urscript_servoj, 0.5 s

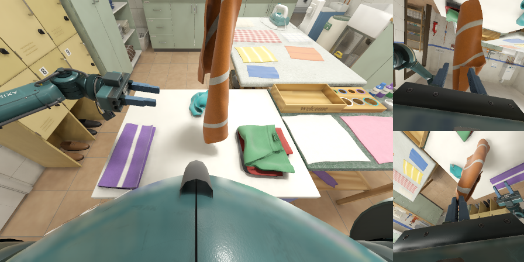R joints 135 22 -85 84 -74 101 5, 450 -68 1342, 46 3 -89, -77 52 -38, 4. L joints 70 66 -78 107 -19 50 -87, 427 118 1084, -1 -99 -17, 100 -1 0, 45. Torso joints 413. Base. Head 0 52. Camera 105 0 1335, 62 0 -78, 0 -100 0
servoj([2.3540, 0.3911, -1.4921, 1.4697, -1.2951, 1.7584, 0.0944]) # right
rq_move(245) # right
servoj([1.2217, 1.1442, -1.3639, 1.8617, -0.3336, 0.8696, -1.5137]) # left
rq_move(150) # left
set_torso([0.413])
set_base([0.000, 0.000, 0.0000])
set_head([-0.0013, 0.9009])

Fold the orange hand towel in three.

servoj([2.3538, 0.3913, -1.4914, 1.4691, -1.2941, 1.7586, 0.0926]) # right
rq_move(255) # right
